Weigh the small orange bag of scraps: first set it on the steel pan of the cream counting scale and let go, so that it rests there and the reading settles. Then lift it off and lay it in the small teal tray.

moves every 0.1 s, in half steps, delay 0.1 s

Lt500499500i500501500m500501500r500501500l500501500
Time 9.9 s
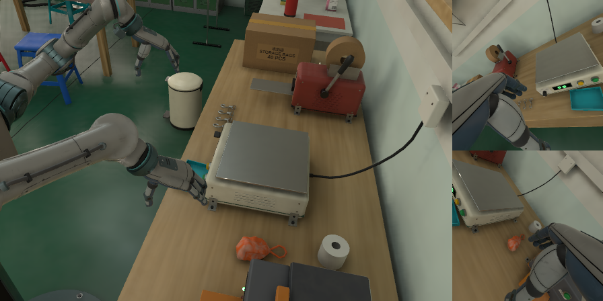C540 R481644384500600501596500527093t515490622i521603619m504605623r487605619l472601598e405583308 L458625491500600500404500473093t515510622i521397619m504395623r487394619l472398598e373630517

R499500496 L506506489502506500500t500495501i500503501r500505500l500503502
R494500491 L518516471504514499500t501477503i500510503m500506501
R490498479 L533528452507522497500t500493501i500502501m500502500
R484498468 L542538435507528497500t501476500i500510502m500508501
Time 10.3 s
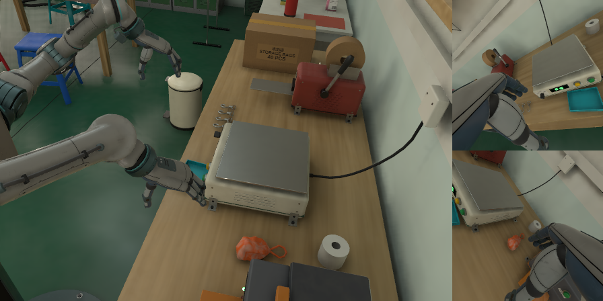C540 R480644383500600501596500527093t515490622i521603619m504605623r487605619l472601598e404583307 L461628487501600502402501480083t515498624i521402621m504398623r487399619l472401600e373630517

R480500459 L546542426509534496500t500510498i500499500m500499500
R475498452 L549542423509536496500t500493499i500506501m500504500
R472496447 L549542423509536496500t499515498i500495499m500498499
R473498445 L549540423509536494500i500496499
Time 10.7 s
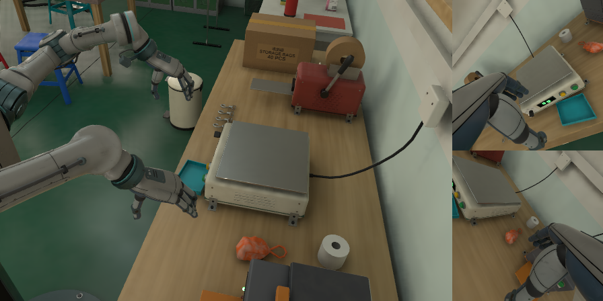C540 R476643374500600501596499527093t515490622i521603619m504605623r487605619l472601598e399584300 L471637472503600508400503505075t515494623i521406622m504401624r487399619l472402600e377623516

R473498445 L549542423509536494500
R472498447 L549542423509536496500
R475500452 L549542423507536495500e552460474
R479498457 L549542423507536495500e557470471
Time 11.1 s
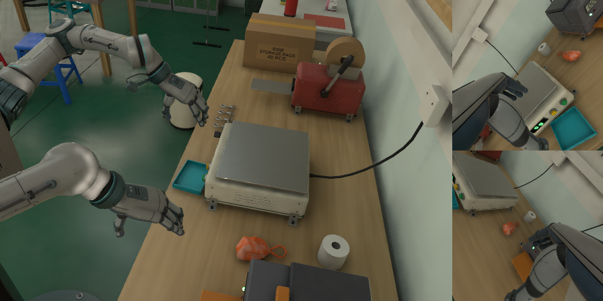C540 R470643362501600501596499527093t515490622i521603619m504605623r487605619l472601598e390587290 L481645455509599514405504532089t515504622i521401621m504400623r487399619l472402600e386612513

R485498466 L549542423509536496500e563472464
R490500479 L549542423509536496500e564472458
R494500489 L549542425507536495500
L549544425507536495500
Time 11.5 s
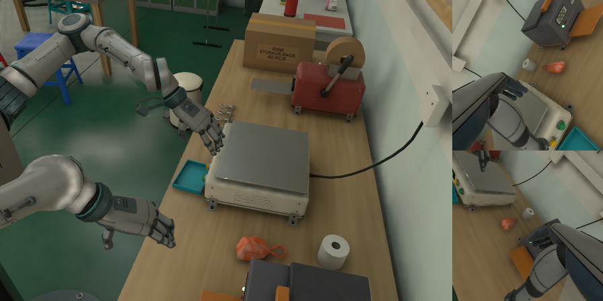C540 R467643356500600501596499527093t515490622i521603619m504605623r487605619l472601598e384590284 L492655439515597517417503556089t515505622i521401621m504400623r487399619l472402600e400605505

L549542425508536493500
L549544423509536494500
L549544425509536496500
L549546425509536496500e562526440
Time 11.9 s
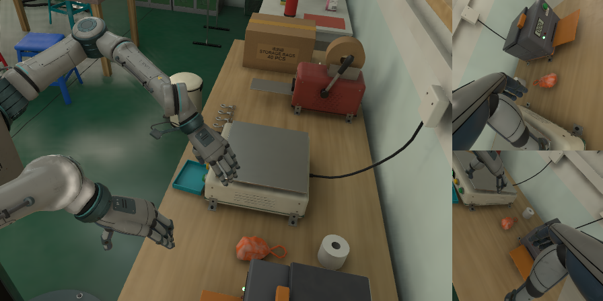C540 R466643356500600500596500527093t515490622i521603619m504605623r487605619l472601598e384591284 L503664423523595519435500576089t515505622i521401621m504400623r487399619l472402600e414603493

L549548425509536496500e558536439
L548550426507536495500
L548550428507536495500
L548552430509536496500
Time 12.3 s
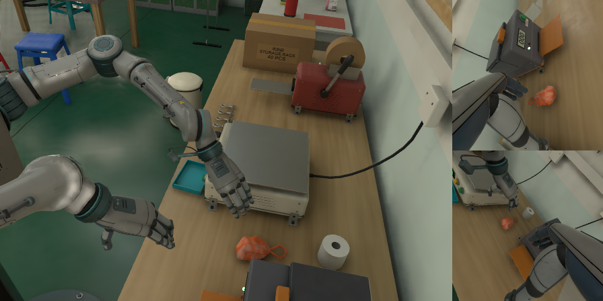C540 R466643356500600500596500527093t515490622i521603619m504605623r487605619l472601598e384590284 L512673409529594519455496589089t515505622i521401621m504400623r487399619l472402600e427610479

L544554436507532495500
L540554445505526497500
L533550458505516497500
L524548472
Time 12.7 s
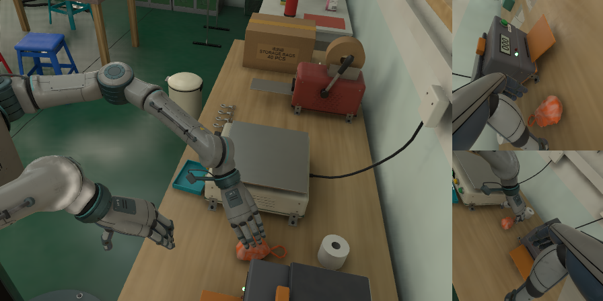C540 R466643355500600500596500527093t515490622i521603619m504605623r487605619l472601598e384591284 L523686394535592516478491597089t515505622i521401621m504400623r487399619l472402600e435621463

L515534487
hold
hold
hold
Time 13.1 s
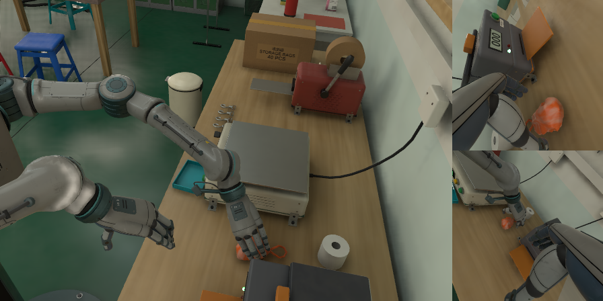C540 R466643356500600500596500527093t515490622i521603619m504605623r487605619l472601598e384591284 L526691391536592517479491597089t515505622i521401621m504400623r487399619l472402600e437626455

L500504498
L504518499
L506536499
L508546502e501536486
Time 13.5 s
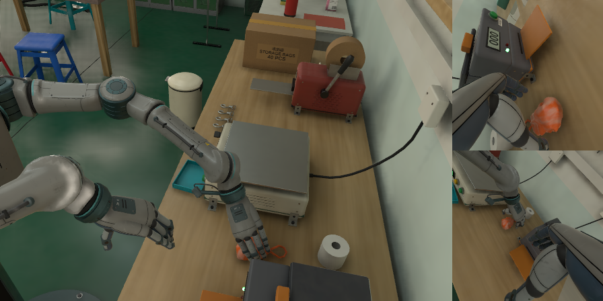C540 R466643356500600501596500527093t515490622i521603619m504605623r487605619l472601598e384591284 L526693391537592516479491597089t515505622i521401621m504400623r487399619l472402600e437627455

L508548502
L508542502
L506530501
L502516502
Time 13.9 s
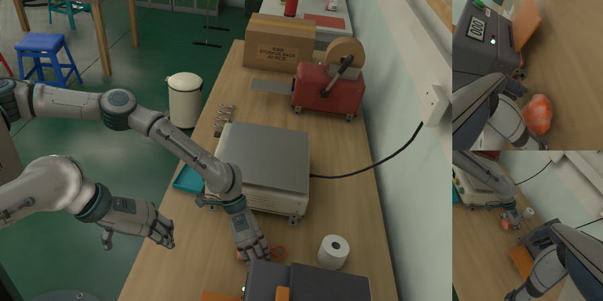C540 R466643356500600500596500527093t515490622i521603619m504605623r487605619l472601598e384591284 L528702392536592516479491597089t515505622i521401621m504400623r487399619l472402600e437634451

L500506500
hold
hold
Lt500494500i500505501m500506500r500506500l500504502
L500504502t500490500m500511500r500510500l500508504
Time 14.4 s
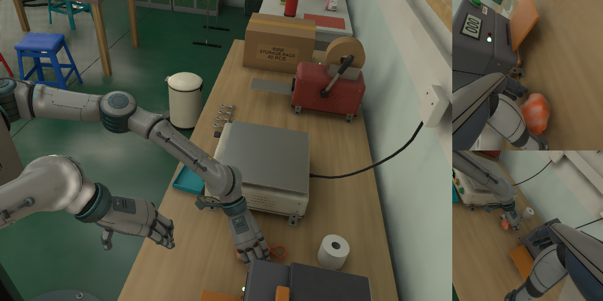C540 R466643356500600501596500527093t515490622i521603619m504605623r487605619l472601598e384591284 L528705392537592516479491597089t515505622i521401621m504400623r487399619l472402600e437636450

L500508502t500495500i500507502m500505500r500505500l500504502
L500510500t500496500i500505501m500505500r500505500l500504502
L500510498t501500500i500505501m500501500
L500500500t500494500i500507501m500502500
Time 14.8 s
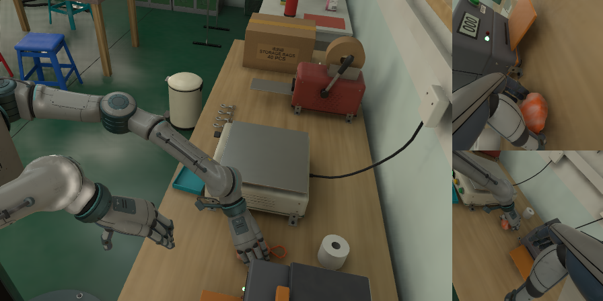C540 R466643356500600501596500527093t515490622i521603619m504605623r487605619l472601598e384591284 L528706392537592516479491597075t515497622i521408622m504407623r488407619l472407603e437636450

Lt501487500i500509501m500504500
Lt501482499i500510501m500505500
Lm500506500
Lt500490499i500513500m500505500r500510500l501509503
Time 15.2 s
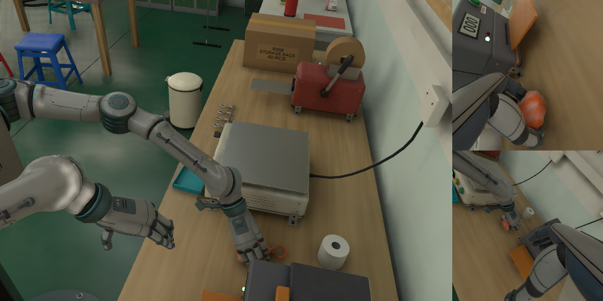C540 R466643356500600501596500527093t515490622i521603619m504605623r487605619l472601598e384591284 L528706392537592516479491597058t516487622i521415623m504412623r488409620l472409604e437636450

Li500515499m500504500r500511500l501510503
Lt499509500i500498500m500504500r500503500l500503501
L500500500m500505500r500505500l500505501
L502498500m500505500r500505500l500505501
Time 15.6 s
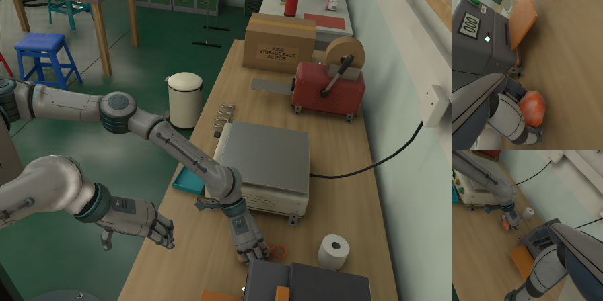C540 R466643355500600501596500527093t515490622i521603619m504605623r487605619l472601598e384591284 L528705392537592516479491597054t515486622i521417623m504417623r488418620l473417606e437636450

L502498500m500505500r500505500l500504501
L500498500i500498500m500505500r500505500l500502501
Lm500505500r500506500l500503501
Lt500496500i500501500m500501500r500499500l500499500
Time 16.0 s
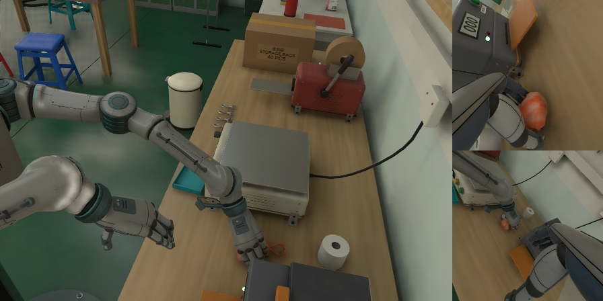C540 R466643355500600501596500527093t515490622i521603619m504605623r487605619l472601598e384591284 L528705392537592516479491597060t515493622i521413623m504423623r488423620l473421607e437636450

Lt501489499i500505500m500501499l500499500
Lt501482498i500509501m500503499
Lt501484498i500508501m500506498
Lt500485498i500509500m500513498r500503500l500503501
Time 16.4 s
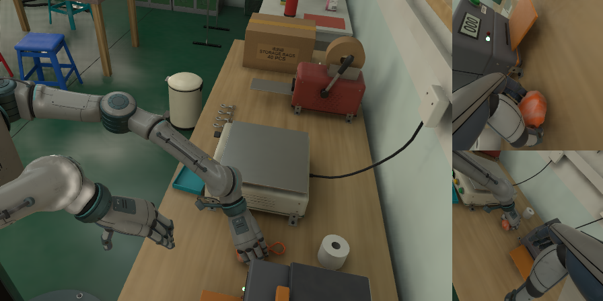C540 R466643356500600501596500527093t515490622i521603619m504605623r487605619l472601598e384591284 L528705392537592516479491597054t515487622i521415623m504422623r488423620l473421607e437636450

Lt500487498m500514497
hold
Lt500484497i500507499r500503500l500502500
Lr500503500l500502500
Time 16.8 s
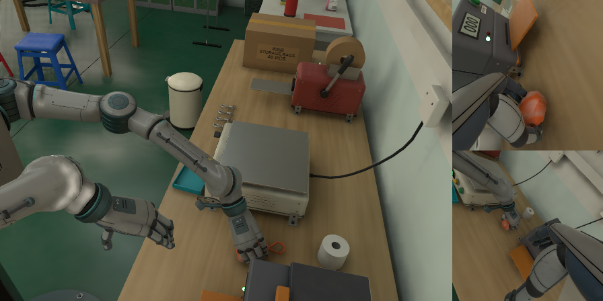C540 R466643356500600501596500527093t515490622i521603619m504605623r487605619l472601598e384591284 L528705392537592516479491597048t516485622i521420623m504424623r488425620l473423607e437636450

Lt499483497i500507500m501512498r500503500l500502500
Lt499483497i500508500m501513498r500503500l500503500
L500498500
L498486500
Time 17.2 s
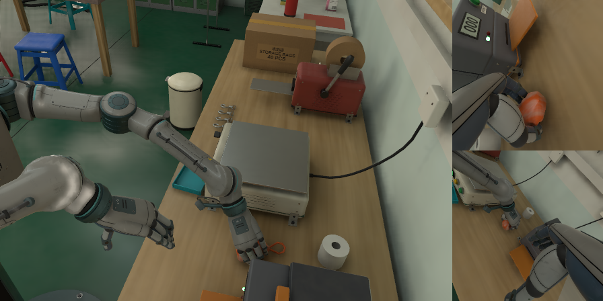C540 R466643356500600501596500527093t515490622i521603619m504605623r487605619l472601598e384591284 L528705392537592516479491597045t515483622i521422623m504426624r488428620l473426607e437636450

L494468501
L491444506500498500500
L488426516500496500500
L491418533500492500500t500481496i500510499m500515496r500504500l500504500
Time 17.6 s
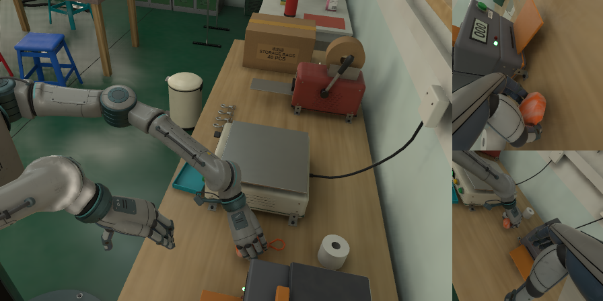C540 R467643355500600501596500527093t515490622i521603619m504605623r487605619l472601598e384591284 L527699392537592517478491597043t515483622i521423623m504427624r488430620l473428607e437631454

L491416551498488502500e488448557
L494424568500486502500e483458560
L499434580500486500500
L504444587500486500500t500480496i500507499
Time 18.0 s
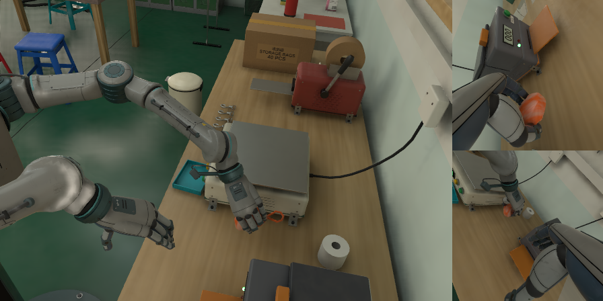C540 R466643355500600501596500527093t515490622i521603619m504605623r487605619l472601598e384591284 L525682403535592519471491595041t515482622i521425623m504429624r488433620l473432607e434620466

L503456591500486502500
L506464597500486502500
L507470600500488500500e476494546
L511478603502488500500e475502542
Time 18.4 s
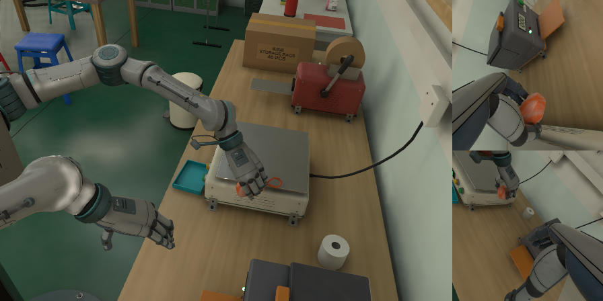C540 R466643355500600501596500527093t515490622i521603619m504605623r487605619l472601598e384591284 L526671422533592522461492592039t515481622i521425623m504429624r488433620l473432607e429614477

L511484603500486500500e480504537
L511492601500486500500e481508533
L511500601500486500500
L511508590500490502500
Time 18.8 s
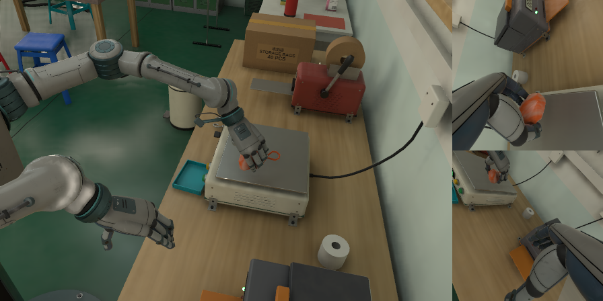C540 R466643356500600501596500527093t515490622i521603619m504605623r487605619l472601598e384591284 L528668444531592526452492587039t515481622i521425623m504429624r488433620l473432607e424615486

L513514574502494500500
L510522551502498500500
L507526532
L504516517
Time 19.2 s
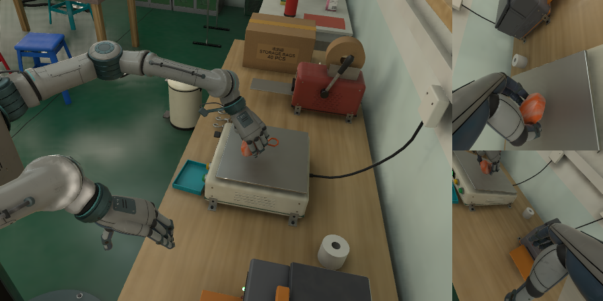C540 R466643356500600501596500527093t515490622i521603619m504605623r487605619l472601598e384591284 L530670460529592527448491585038t515481622i521425623m504429624r488433620l473432607e423618488

hold
Li500507499m501514495
hold
hold
L500504500
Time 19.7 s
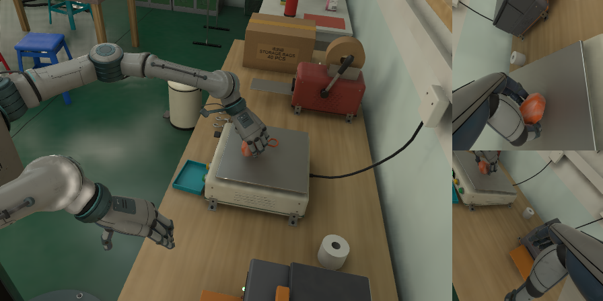C540 R466643356500600501596500527093t515490622i521603619m504605623r487605619l472601598e384591284 L531673463529592527448491585038t515481622i521425623m504429624r488433620l473432607e423619488

L500508500
L500510500
L500510498
L500510498
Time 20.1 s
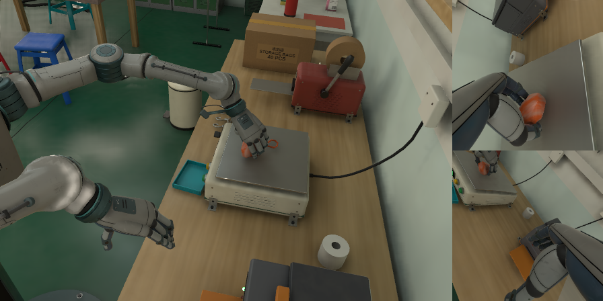C540 R466643356500600501596500527093t515490622i521603619m504605623r487605619l472601598e384591284 L531674463529592528448491585038t515481622i521426623m504430624r488433620l473432607e423619488

L500510500
L500510500
L500510500
L500512500
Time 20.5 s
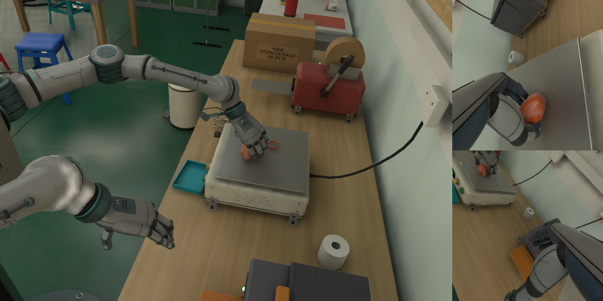C540 R466643356500600501596500527093t515490622i521603619m504605623r487605619l472601598e384591284 L531676463529592528448491585038t515481622i521426623m504430624r488433620l473432607e423620488

L500500500t501482496i499507500m500514496r500502500l500501500
Li500507499m500512496r500503500l500503500
hold
Li500506499
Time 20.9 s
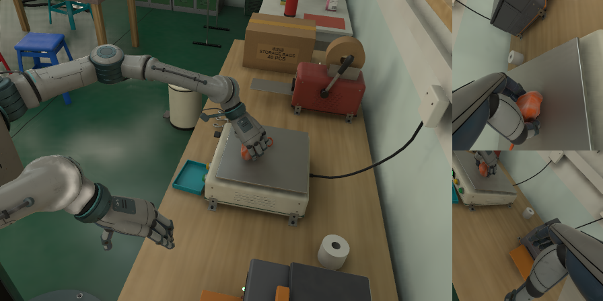C540 R466643356500600501596500527093t515490622i521603619m504605623r487605619l472601598e384591284 L531677463529592527448491585030t515476622i520429623m504434623r488435620l473433607e423620488

Lt500484496i500504500
hold
L500500500t500488497i500503499m501509497
L500498502t500496499i500502499m500503499
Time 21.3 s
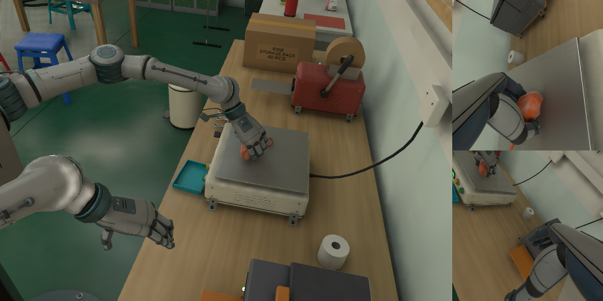C540 R466643356500600501596500527093t515490622i521603619m504605623r487605619l472601598e384591284 L531677463529592527448491585030t515477622i521429623m504434623r488436620l473435607e423620488

Lt500501500i500499500m500499500r500499500l500499500
L497498503t500503500i500498500m500497500r500496500l500496500
Lt500504500i500496500m500495500r500494500l500494500
Lt500516500i500484500m500483500r500482500l499481498
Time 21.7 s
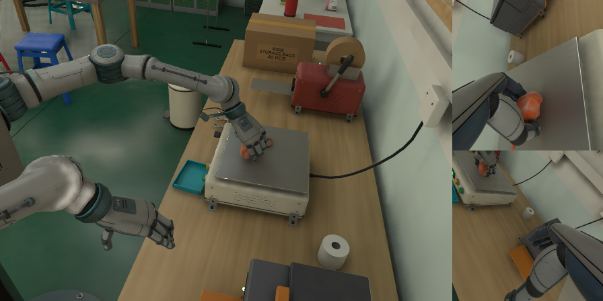C540 R466643356500600501596500527093t515490622i521603619m504605623r487605619l472601598e384591284 L531676463529592528448491585035t515479622i521427623m504432623r488435620l473433607e423620488

L500500502t501526499i500474498m500474501r500469500l499477496
L499500504t500524499m500476500r500474500
Lt500512499i500490498m500484499r500483499l501489496
L498500502t500501500l500492497
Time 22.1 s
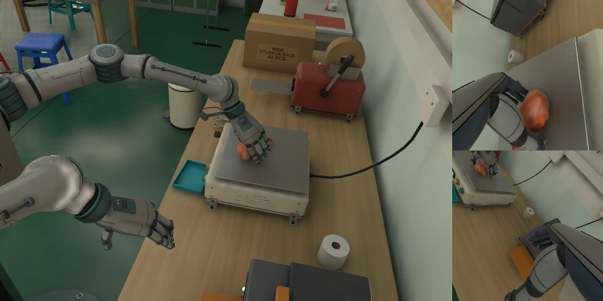C540 R466643356500600501596500527093t515490622i521603619m504605623r487605619l472601598e384591284 L530676464529592528448491585074t515498622i521408622m504412624r488412621l472413605e423620489

L498500502
L499500504
L499500504i500499500
hold
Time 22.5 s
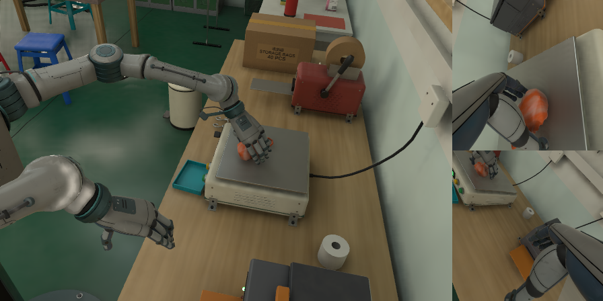C540 R466643356500600501596500527093t515490622i521603619m504605623r487605619l472601598e384591284 L530676464529592528448491585086t515503622i521403621m504401623r487401620l472403601e422620489

L498496502
L498482502
L496466499
L493452494
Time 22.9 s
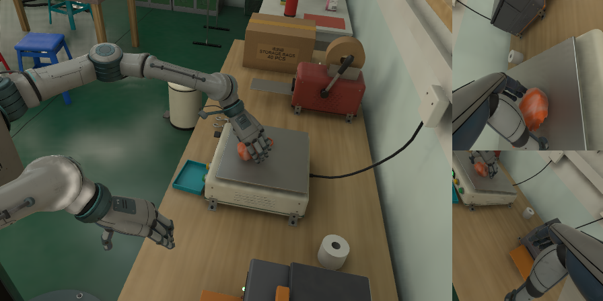C540 R466643356500600501596500527093t515490622i521603619m504605623r487605619l472601598e384591284 L530676465529592528448491585087t515503622i521402621m504401623r487401619l472403601e422619490

L492444490
L490446490
L491458492
L497478497
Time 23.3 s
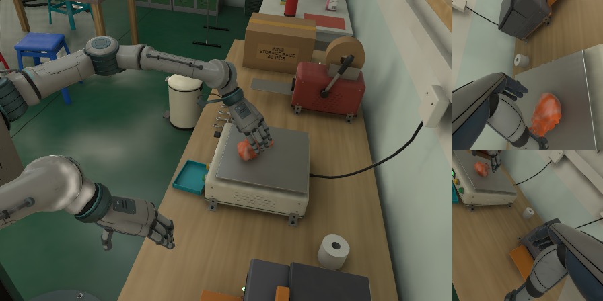C540 R466643356500600501596500527093t515490622i521603619m504605623r487605619l472601598e384591284 L528665463529592527448491585087t515503622i521402621m504401623r487401619l472403601e420614490

hold
L500500500
hold
hold
hold
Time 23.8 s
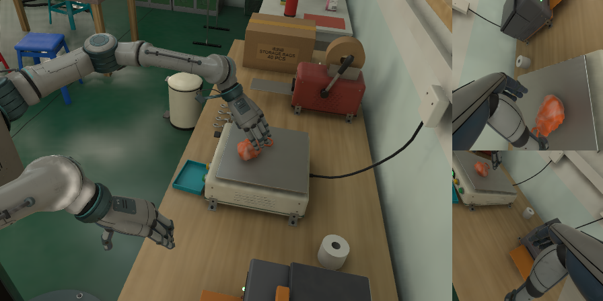C540 R467643356500600501596500527093t515490622i521603619m504605623r487605619l472601598e384591284 L527661463529592528448491585087t515503622i521402621m504401623r487401619l472403601e420613491

hold
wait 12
L502508498498494502500
L504516499495486503500
L504524499494480507500
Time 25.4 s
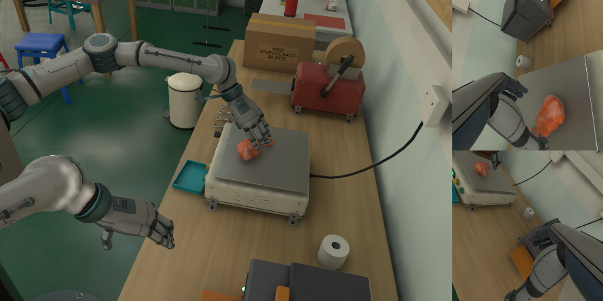C540 R466643356500600501596500527093t515490622i521603619m504605623r487605619l472601598e384591284 L527662463528592527446491584087t515503622i521402621m504401623r487401619l472403601e420613490

L504528499492476509500
L504530499492474509500
L504532499492476509500t500495500i500505501m500505500r500505500l500504502e510510490
L504528501494480507500e508510491
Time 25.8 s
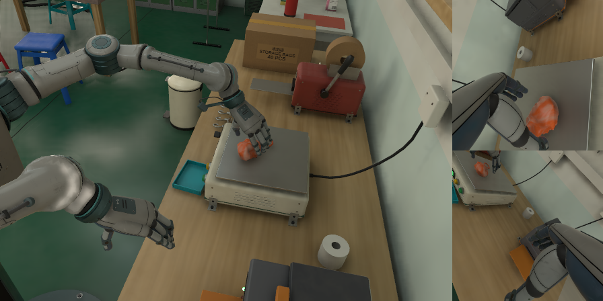C540 R466643356500600501596500527093t515490622i521603619m504605623r487605619l472601598e384591284 L528667462519594527435492576087t515503622i521402621m504401623r487401619l472403601e422613488

L503530503497484505500t500495500i500503501m500505500e506510493
L504530501498490502500t500495500i500505501m500505500r500505500l500504502
L502530502i500512501m500505500r500505500l500504502
L502518502t500496500i500502501m500505500r500505500l500504502
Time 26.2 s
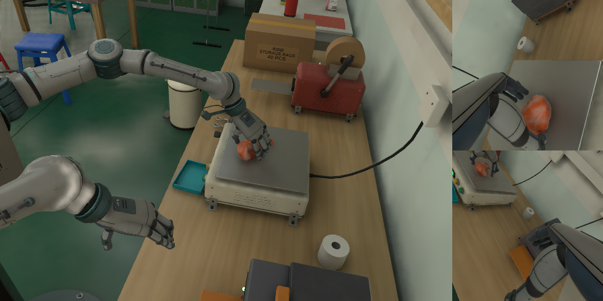C540 R466643356500600501596500527093t515490622i521603619m504605623r487605619l472601598e384591284 L529674462511596525425491566076t515498622i521407622m504407623r488407619l472408603e424616487

Lt500497500i500508500m500505500r500505500l500504501
L500500500t500497500i500506500m500505500r500505500l500504501
Lt500497500i500506500m500505500r500505500l500503501
Lt500497500i500506500m500505500r500505500l500499500
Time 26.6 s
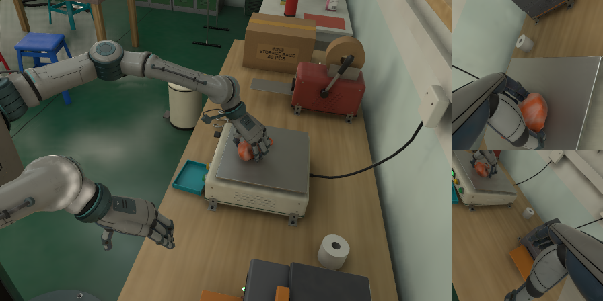C540 R466643356500600501596500527093t515490622i521603619m504605623r487605619l472601598e384591284 L529676463511596525425492566063t515493622i521417623m504413623r488413619l472413605e424617487

Lt500496500i500506500m500505500r500505500l500500501
Lt499501500i500501500m500505500r500505500l500503501
Lm500505500r500505500
Lm500505500r500505500l500504501
